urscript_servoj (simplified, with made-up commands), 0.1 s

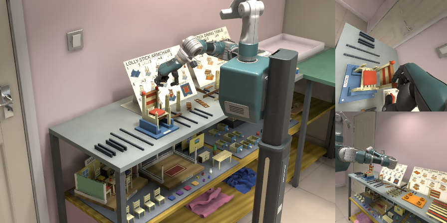R joints 78 42 -66 134 60 -85 36, 439 -18 199, 18 -13 -97, 69 72 3, 19, tips 17 21 106, 18 67 108, 6 43 75, -10 41 65, -21 39 59. Torso joints 657. Base. Camera -649 1665 1037, 49 -76 -43, -84 -54 1
servoj([1.3636, 0.7378, -1.1500, 2.3304, 1.0525, -1.4902, 0.6238])
rq_move(204)
set_thumb([0.017, 0.021, 0.106])
set_index([0.018, 0.067, 0.108])
set_middle([0.006, 0.043, 0.075])
set_ring([-0.010, 0.041, 0.065])
set_little([-0.021, 0.039, 0.059])
set_torso([0.657])
set_base([0.000, 0.000, 0.0000])

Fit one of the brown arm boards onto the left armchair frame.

servoj([1.3814, 0.7378, -1.1421, 2.3563, 1.0179, -1.5907, 0.7787])
rq_move(210)
set_thumb([0.017, 0.023, 0.107])
set_ring([-0.010, 0.041, 0.066])
